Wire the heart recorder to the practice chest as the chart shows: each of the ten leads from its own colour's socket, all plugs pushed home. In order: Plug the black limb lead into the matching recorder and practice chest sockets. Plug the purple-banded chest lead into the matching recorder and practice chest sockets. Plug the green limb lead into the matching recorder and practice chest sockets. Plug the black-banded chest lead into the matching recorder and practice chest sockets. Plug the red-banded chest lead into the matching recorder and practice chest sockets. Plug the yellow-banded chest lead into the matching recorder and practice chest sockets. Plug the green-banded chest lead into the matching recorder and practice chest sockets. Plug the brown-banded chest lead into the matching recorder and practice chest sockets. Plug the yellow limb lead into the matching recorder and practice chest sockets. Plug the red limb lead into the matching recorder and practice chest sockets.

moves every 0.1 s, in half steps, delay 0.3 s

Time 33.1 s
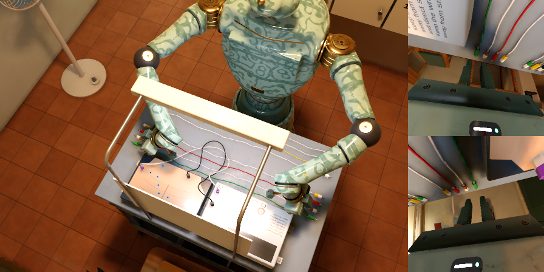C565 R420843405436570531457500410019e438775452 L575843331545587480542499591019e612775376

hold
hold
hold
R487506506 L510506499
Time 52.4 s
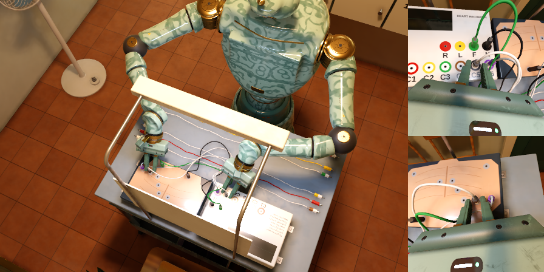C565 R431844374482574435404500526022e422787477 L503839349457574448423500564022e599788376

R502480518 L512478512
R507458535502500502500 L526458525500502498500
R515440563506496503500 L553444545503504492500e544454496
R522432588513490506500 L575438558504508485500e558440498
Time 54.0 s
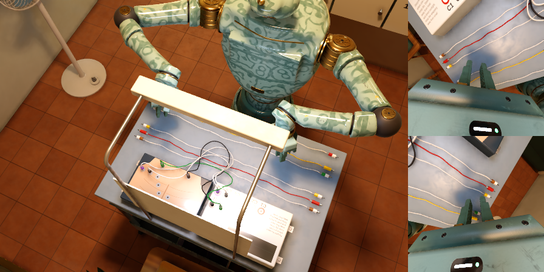C565 R444826428473596487411470466019e418766494 L557823379505596472474528592020e625761379

R511518567539472519500 L575522530510526456500
R511520565541472518500 L575524530510526456500
R509522563541474518500 L575528530512524456500
R509526561541474518500 L570532526510524458500
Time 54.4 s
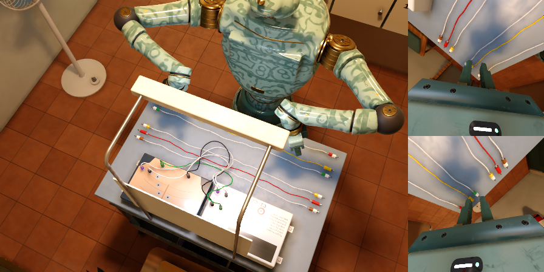C565 R447829443460592508425473440019e419763489 L574828385531592475502525597020e625759380

R509532561541472520500 L570536525510526458500
R508536557539472519500 L568538523510526458500
R505536548534476515500 L559540518509522460500
R501538538528480514500 L546542514507520467500e464540487
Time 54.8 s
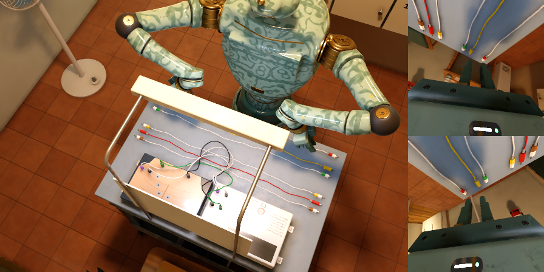C565 R449835457445579525443486419019e423762477 L590835391554580473527514595020e621760378

R500536526518488510500 L531538508505512481500
R498530514 L521532505503504492500
R499518506502500500500 L510518503
R501508504 L502506502
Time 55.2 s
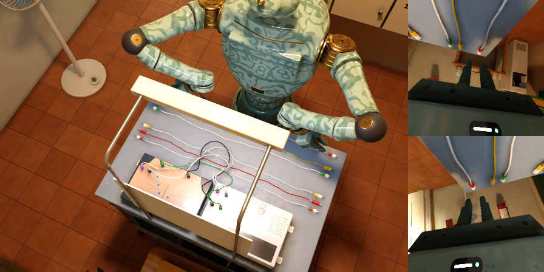C565 R449843465433568531457498410019e427766466 L600843393566568468542501591020e615766376

R500502502
hold
hold
hold
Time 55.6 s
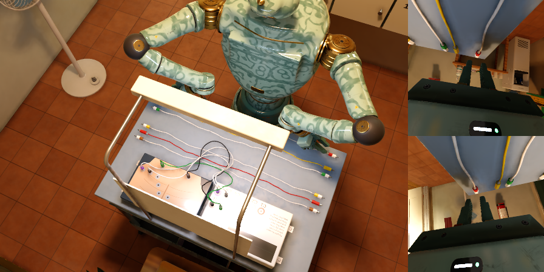C565 R449846467433567532457500410019e428770464 L602847394568567468542500591020e614770376

hold
R481508509 L522510495
R462520517e469522551 L541522488
R468528515e474532546 L537528489
R479532509 L525532492
R488528504 L512530496
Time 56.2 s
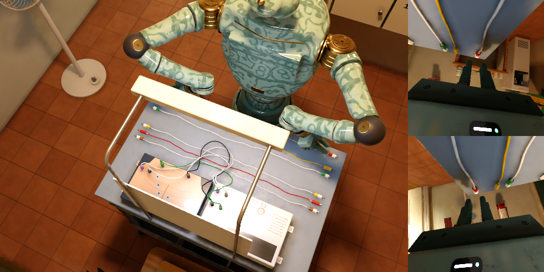C565 R447847467433567532457500410019e427770467 L604848393568567469542500591020e617771376

R496522503 L504524499
R500512502 L500512502
hold
R502500500
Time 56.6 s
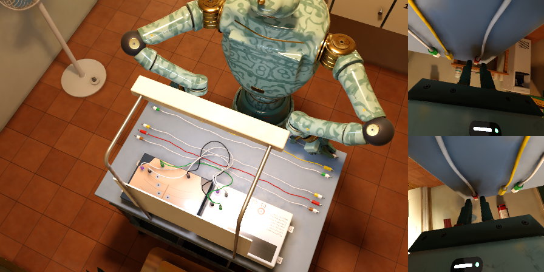C565 R442854470433567532457500410019e423778474 L609855391568567469542500591020e624778378

R500500500500500500481 L500500500500500502480
hold
L500500502
hold
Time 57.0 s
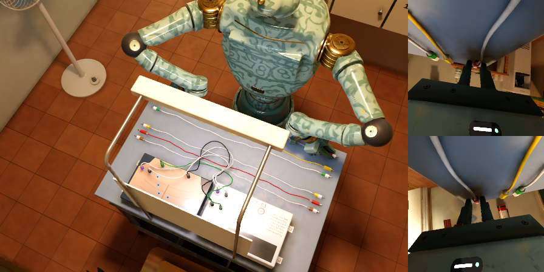C565 R442856470433567532457500410019e423778473 L609856391568567468542500591020e624778378

hold
hold
hold
hold
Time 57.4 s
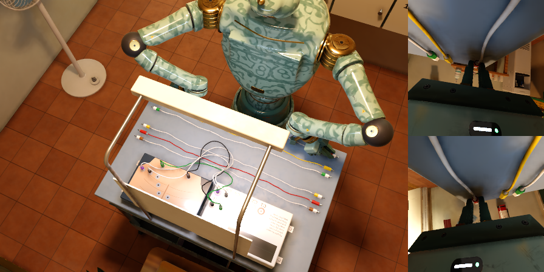C565 R442856470433567532457500410013e423778474 L609856391567567468542500591013e624778378

R501472494 L498480500
R502444484498500498500 L496456499e506468501
R503422461491506495500 L489438493498498502500e510454503
R501408437485512492500 L482430486499494506500e513440506
R502408415476518487500 L475432481498490514500e524444515
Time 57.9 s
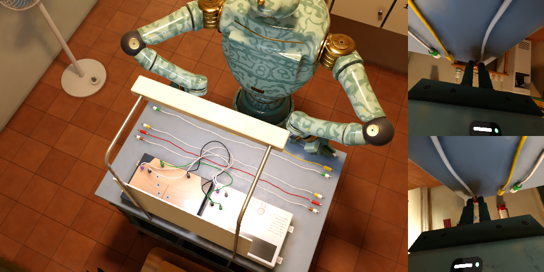C565 R442850468433568531457499410012e423773474 L609851391567567468542500591012e625775378

R504420402469522484500 L471440478495486521500
R505430394465524483500e500472512 L468448474492482527500
R505438388463524481500e502486502 L466456472492480529500
R506444384463526479500e505490491 L461460469492480531500
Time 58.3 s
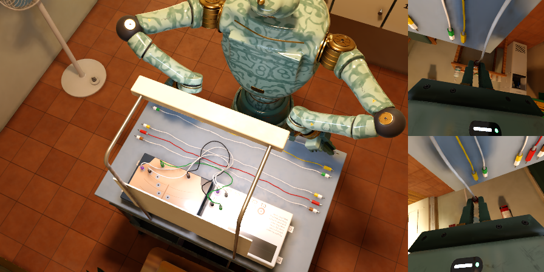C565 R442832453442577527447490415012e423761478 L604838388563572471537505593012e629766380

R506450382461526479500e506500485 L459464469493480533500e519494509
R506460386459526480500 L459470469493480533500
R505466388458526478500 L457472466491480536500
R505472390459526480500 L457476466491478536500
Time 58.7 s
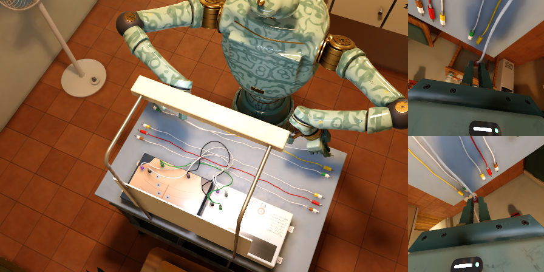C565 R443818425460591512428477435012e424757476 L595828380547585476518518597012e638760385

R505478392459526480500 L455478466491478536500
R505484392456526478500 L452480462491478536500
R505490394456526478500 L450484463491478538500
R506494400459526480500 L450488461491478540500
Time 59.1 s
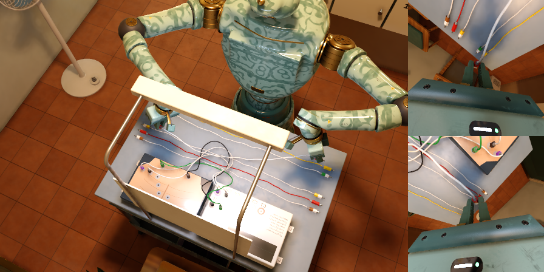C565 R444812403474596493414473456012e426758472 L586823374529593477498525597012e642760387

R506500400459526480500 L448488459489476540500
R506508402459526480500 L446492457490474542500
R505514406459526480500 L441494454490474542500
R506520412459526480500 L439498452488474544500
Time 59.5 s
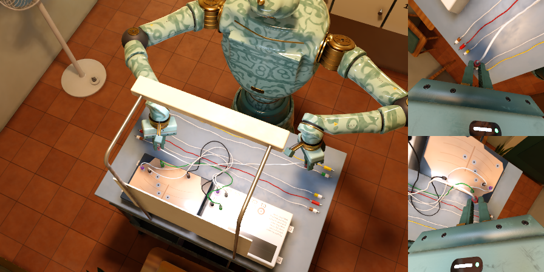C565 R444809380485594468404478482012e428764466 L575819365506596474474526593012e643762387

R505528421463524481500 L436502450488474544500
R506538430469520484500 L434508449488472544500
R508546438476514487500 L432512447488472544500
R507554453485508494500 L432518447488476542500
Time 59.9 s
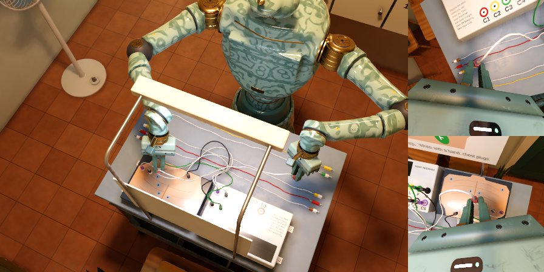C565 R445813360490583445401491506012e431772460 L561818355481592466448520583012e643766386

R510560468 L432526449489478538500
R510560486 L439534456491484525500
R510558501 L448538463496492513500
R508546511e499516504 L460538473e459516483
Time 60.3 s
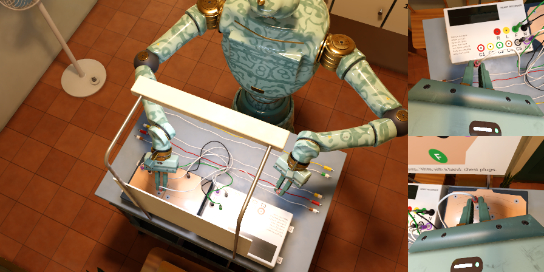C565 R447825347490575434401500515012e437783453 L544822341460579453427503568012e637774383

R508530513 L471534482
R506514511 L485522492
R505508509 L494516497
hold
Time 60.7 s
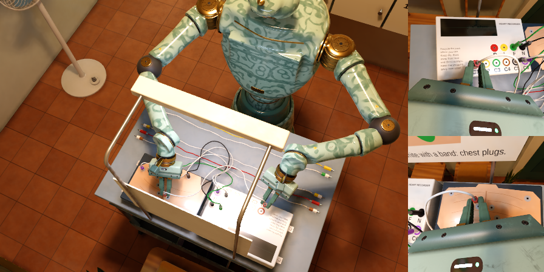C565 R448834347489574434401500516012e437787453 L535829335457576451425500566012e630778380

hold
hold
hold
hold
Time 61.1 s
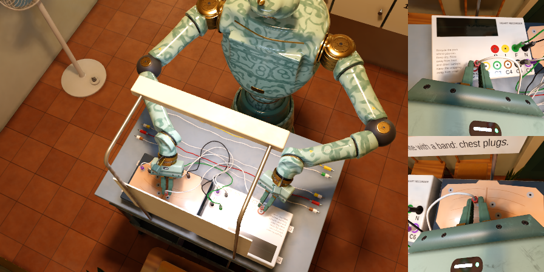C565 R449836349490574434401500515012e437788454 L533832334457576451425500566012e627780379

hold
hold
L500498502
hold
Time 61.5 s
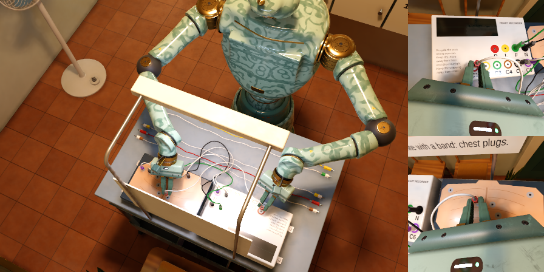C565 R449836349490574434401500516012e437788454 L533832334457576451425500566012e627780379

L500498502
hold
hold
R498502500
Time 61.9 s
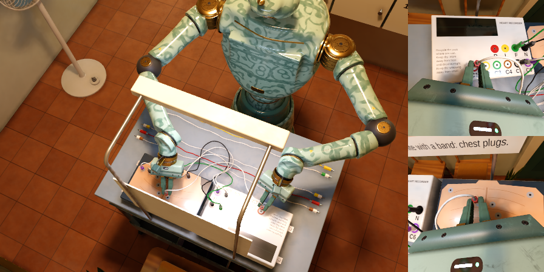C565 R449836349490574434401500515012e437788454 L533832334457576451425500566012e627780379

R498506500 L500502500
R498508500 L500506500
R498510500 L500508500
R500510500 L500508500
R500510502 L500508502
R500510502 L500508502
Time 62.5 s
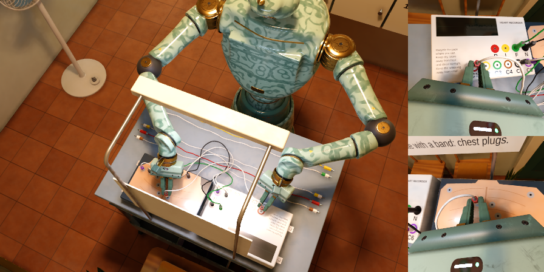C565 R448837349490574434401500515012e437788454 L533833334457576451425500566012e627780379

R500510500 L500508502
R500510500 L500510500
R500512502 L500514500500500500500
R500516500 L500516502
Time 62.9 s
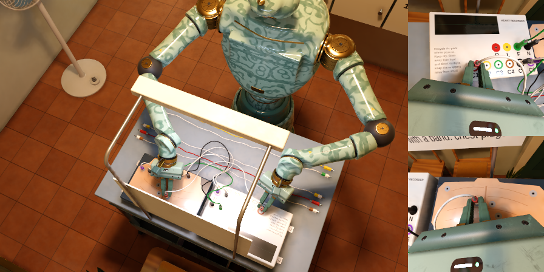C565 R448840349490574434401500515012e437790454 L533835334457576451425500566012e627781379

R500518500 L500516502
R500516500 L500516502
R500520500 L500518500
R500524500 L498522500
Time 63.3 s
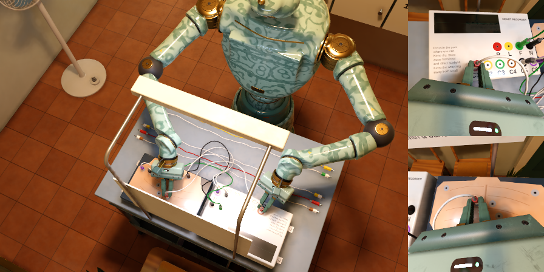C565 R448841349490574434401500516012e438791454 L533836334457575450425500566012e627782379

R500526500 L498524500
L500520500
hold
hold
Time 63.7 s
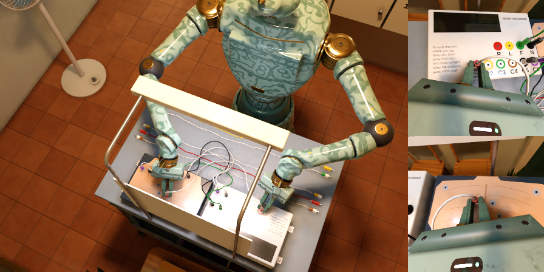C565 R448843349489573433401500516012e438792454 L533838334456574449425500566012e627783379

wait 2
R500512502 L500510502
R500506502506500499510 L500504502504500497510
R500504502504500499507 L500502502504500497507
R500502502
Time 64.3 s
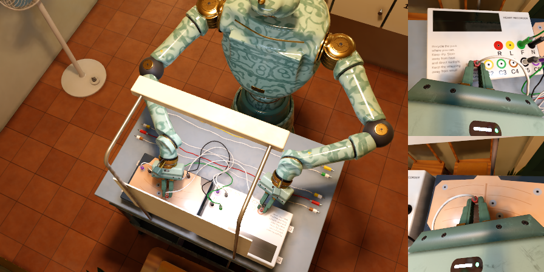C565 R448843349489573433401500516012e438792455 L533838334456574449425500566012e627784379

L502496502500500500500
R501494506 L505494503
R502476518 L512478512
R501456536502500500500 L521456523500502498500
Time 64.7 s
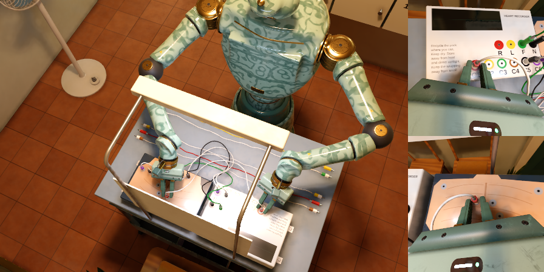C565 R448844349489574434401500516019e438792454 L533839334457576451425500566019e626784379

R497436567511494505500 L540438539503506490500
R494428590520486511500e454440549 L553432547505512479500
R489442594529480516500 L557446545510520468500
R486464589537474519500 L553468535513526460500
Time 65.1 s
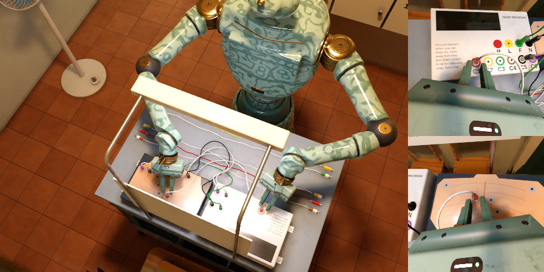C565 R449837355490575435401499515019e432787460 L537832337457576451425501567019e633779381

R483480583544472522500 L548484528512530454500e492456499
R483488577544472522500 L546492524512528454500e485462496
R482494573544472522500 L543498520512528454500
R483500569544472522500 L543504518512528454500
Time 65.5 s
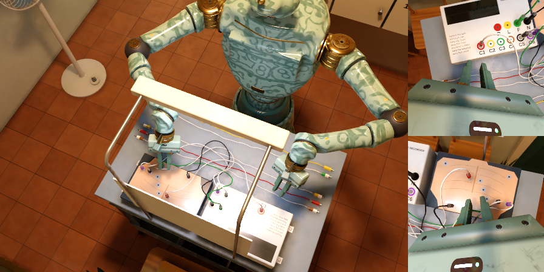C565 R447826375489587452401485497019e426775468 L550822346471588461439515578019e636769382

R483502565542472522500 L540508515512528454500
R481506565542472522500 L540512513512528454500
R481512563544474524500 L538516513512528454500
R480514561544472524500 L538518511510528454500
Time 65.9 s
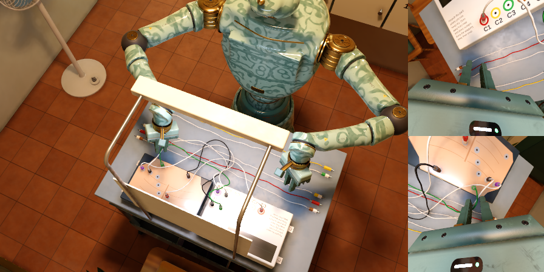C565 R443825388482595474407475473019e426770469 L558822349493595470461525589019e633765382

R480516559542472522500 L536522509510526454500
R480520559542474522500 L536524509510526454500
R480524557542474522500 L533526507510528456500
R479526553542472522500 L535530505510528456500
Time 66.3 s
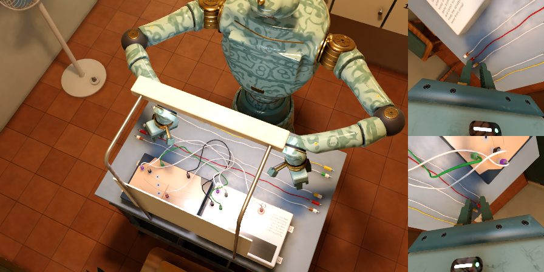C565 R439827404467594502422474443019e427766467 L568826352524594476494526596019e624762379

R479532551542472524500 L535536505510526456500
R481536549542474522500 L533540503510526456500
R482538543537476519500 L527542502509524460500
R483540535531480518500 L522544501507520467500
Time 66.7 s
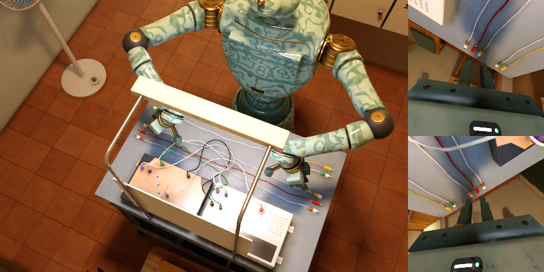C565 R435833416449583521441484421019e429767464 L576833353550583474523516596019e615764377

R487538524518488512500 L518540501505512479500
R492532513507494505500 L512534500501506492500
R497520506502498502500 L506520499500502498500
R499508504
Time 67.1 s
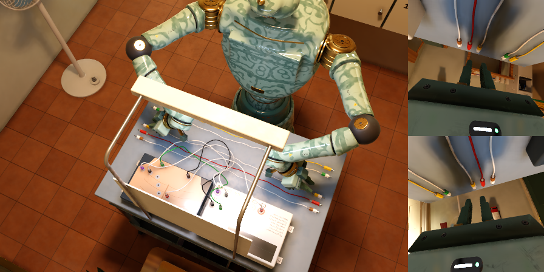C565 R431842425434568531456499410019e431771460 L582843353566568469541501591019e608770375

hold
L500500502
hold
hold
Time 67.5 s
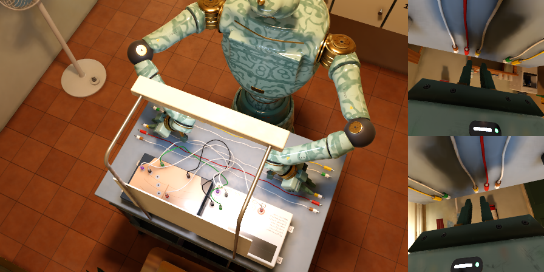C565 R430846426433567532457500410019e431773460 L583847353567567468542500591019e608772375

R481510509 L521508493
R464522517 L539520489
R468530515 L533530489500502498500
R479534509 L521534493
R491532505 L512530496
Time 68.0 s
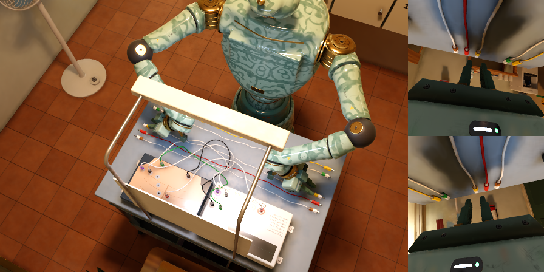C565 R428847427433567532457500410019e430774461 L585848352567567468542500591019e610773375

R498522502 L504522499
R500510500
L500502502
hold
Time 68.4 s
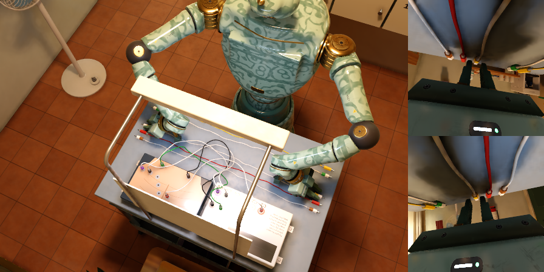C565 R423854429433567532457500410019e428780464 L590855350568566468543500590019e613778376

R500498502500500500481 L500500502500500500481
hold
hold
hold
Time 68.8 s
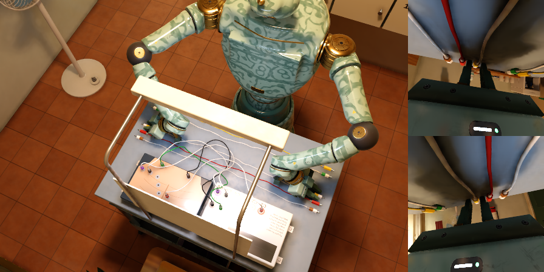C565 R423855429433567532457500410019e428781464 L590856350567567468543500590019e613779376

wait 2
R502476498 L498472500
R503450492498502498500 L494442499500498502500
R505422475491506495500 L479410495499494510500
R506404459485512492500 L464392489495488519500
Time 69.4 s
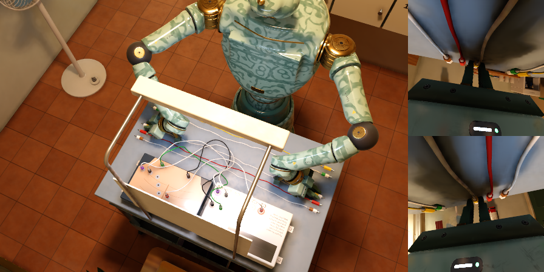C565 R423855429433567532457500410012e428781464 L590856350567566468543500590012e613779376

R510402442476518485500e502448502 L451392485492480529500
R512414430467522482500e506462497 L443402482491474536500
R514426425463524481500e507470495 L439416480487472540500
R513436423461526479500e509480491 L438428478488472542500
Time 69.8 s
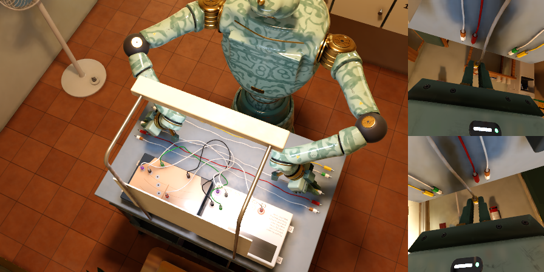C565 R424834420441575528449492414012e428768465 L582833348560575471534509594012e615763377

R514446425461526479500 L441440480488472542500
R514454427461524479500 L441450480488472542500
R514462427461524479500 L441458480488472542500
R512468430461526479500 L443464480488472542500
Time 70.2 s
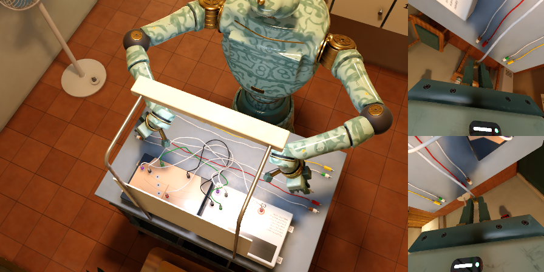C565 R427820403457589515431479430012e430763463 L569816343540588476508523597012e615755379

R513474432461526479500 L445472479486472542500
R513480432461524479500 L445476479486472542500
R511486434461524481500 L447482481488472542500
R511492436461526481500 L447488481488472542500
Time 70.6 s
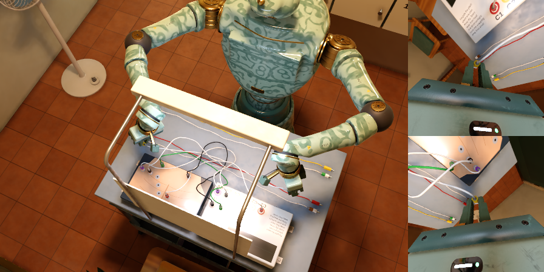C565 R429813389472596497417474450012e431762461 L557809340518595475481529594012e615753379

R511496436461526479500 L447496481486472542500
R512502440461526479500 L451502483486472542500
R512508440459526480500 L451506483486472542500
R512514442459526480500 L451514485486472542500
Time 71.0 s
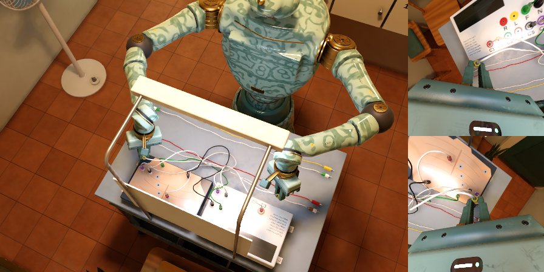C565 R432810372484594471405477478012e432766459 L543805335491594466449525582012e616755379

R513524446461526479500 L453522484486472542500
R513536448463524481500 L456534486487474540500
R515554451469518484500 L458554492490480532500
R517570459478512489500 L464572499493486521500
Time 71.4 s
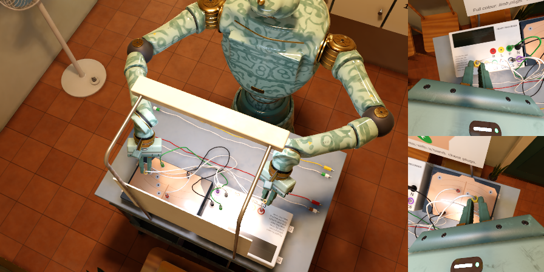C565 R434812360489585449401488500012e432770459 L533807332473585456429513569012e617759378

R515578478489508495500 L477578511495494511500
R514574498e506532497 L493572521
R514556512e499522506 L506556527498500500500
R512538516e495516509 L510538529
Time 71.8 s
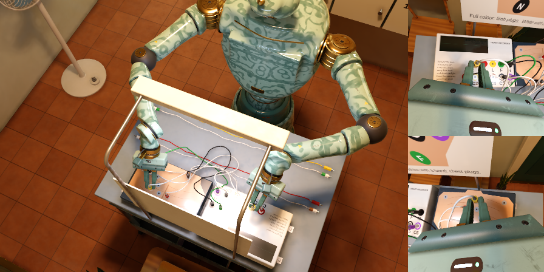C565 R437824350490575435401499514012e433781458 L524819330463576447418500558012e616768376

R508522513 L509524523
R503512510 L508514513
R501504506 L505504505
hold
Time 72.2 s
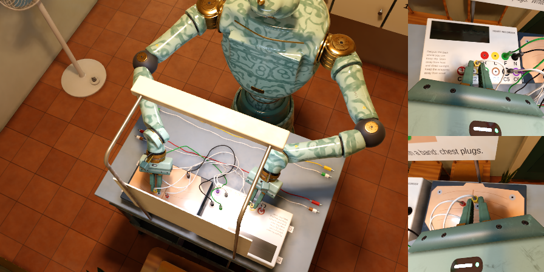C565 R439835352489575434401499515012e433786458 L525830336462575446418500558012e616775376

hold
hold
hold
hold
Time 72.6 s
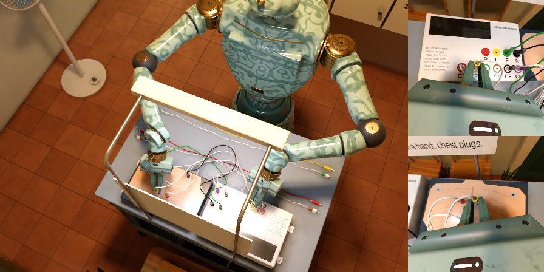C565 R439836353489575434401499515012e433787459 L526831337462575446418500558012e617776376

R502502500 L500504502
R504504499 L500508502
R504506501 L500510502
R502508502 L500510502
R500510502498500500500 L500510502
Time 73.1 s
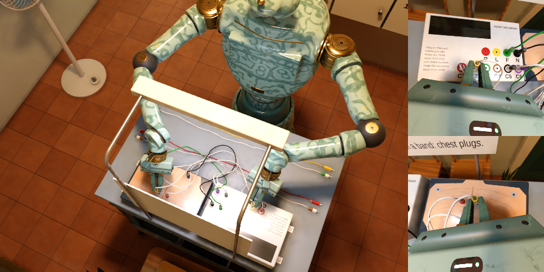C565 R440837352489575435401499515012e433787459 L526832337462575446418500558012e617776376

R500510502 L500510502
R500510502 L500510500
R500510500 L500510500
R500514500 L500512500
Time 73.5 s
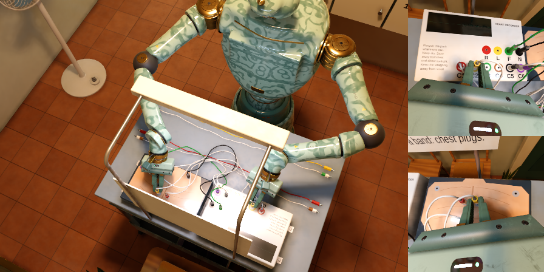C565 R440839353489574434401499515012e433788459 L526834337462575446418500558012e617777376

R500514500 L500516500
R500516500 L500518500
R502516500 L500516500
R502520498 L500518500
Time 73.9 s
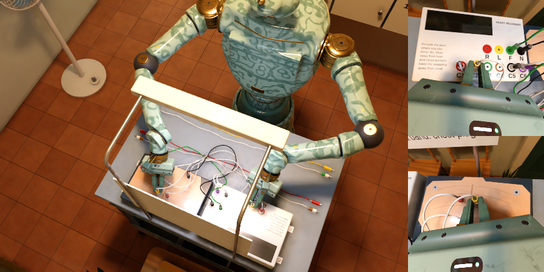C565 R440841353489574434401499515012e433790459 L526836338462575446418500558012e617779376

R502522498 L500522500
R500526498 L500526500
L500524500
hold
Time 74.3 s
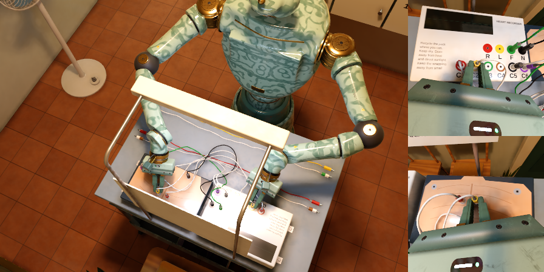C565 R440842353489573433401499515012e433790459 L526837338461574445418500558012e617780376

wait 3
R500510500 L500512500
R500504500506500499510 L500504502504500497510
R502504500504500499507 L500504502504500497507
hold
